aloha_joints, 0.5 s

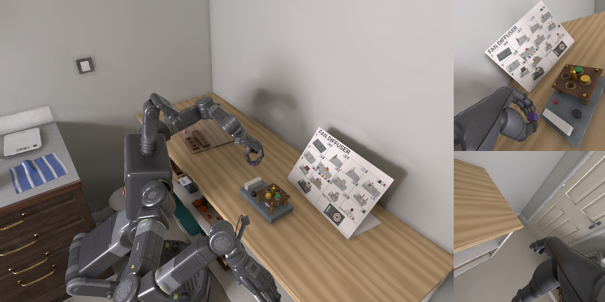R joints 119 111 -72 114 -109 97 -141, 300 -604 182, 0 0 -100, 70 -72 0, 96, tips 15 -12 123, 21 106 124, 4 106 125, -13 107 122, -28 104 102. L joints 110 23 -79 107 67 -89 75, 511 -4 156, -1 -6 -100, -99 15 0, 14, tips 15 -31 124, 24 -60 125, 6 -61 126, -10 -43 56, -22 -42 51. Torso joints 164. Base. Camera 90 -1040 1033, 22 78 -59, 96 -28 -1
[1.920, 0.402, -1.371, 1.862, 1.173, -1.556, 1.308, 0.15, 0.015, -0.031, 0.124, 0.024, -0.060, 0.125, 0.006, -0.061, 0.126, -0.010, -0.043, 0.056, -0.022, -0.042, 0.051, 2.079, 1.945, -1.263, 1.986, -1.904, 1.694, -2.453, 1.00, 0.015, -0.012, 0.123, 0.021, 0.106, 0.124, 0.004, 0.106, 0.125, -0.013, 0.107, 0.122, -0.028, 0.104, 0.102, 0.164, 0.000, 0.000, 0.000]

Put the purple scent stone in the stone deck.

[1.951, 0.000, -1.409, 1.457, 1.104, -1.588, 1.440, 0.00, 0.014, -0.041, 0.121, 0.023, -0.056, 0.124, 0.006, -0.055, 0.123, -0.010, -0.043, 0.056, -0.021, -0.042, 0.051, 2.079, 1.944, -1.261, 1.990, -1.903, 1.697, -2.450, 1.00, 0.015, -0.012, 0.123, 0.021, 0.106, 0.124, 0.004, 0.106, 0.125, -0.013, 0.107, 0.122, -0.028, 0.104, 0.102, 0.164, 0.000, 0.000, 0.000]
